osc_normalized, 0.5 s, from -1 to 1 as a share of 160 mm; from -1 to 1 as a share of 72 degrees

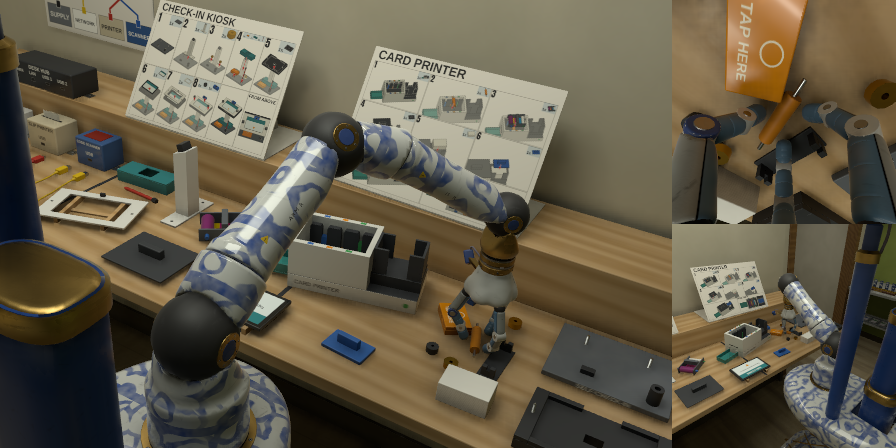R 542 -253 21, -1 0 -100, 28 -96 0, 41, tips 0 -29 146, 26 14 146, -25 14 147. Base. Camera -497 -477 817, 77 40 -50, 49 -87 7

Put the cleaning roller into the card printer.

[0.002, 0.001, -0.045, 0.000, 0.000, 0.000, 0.55, 0.000, 0.030, 0.001, -0.027, -0.014, 0.000, 0.016, -0.007, 0.001, 0.000, 0.000, 0.000]
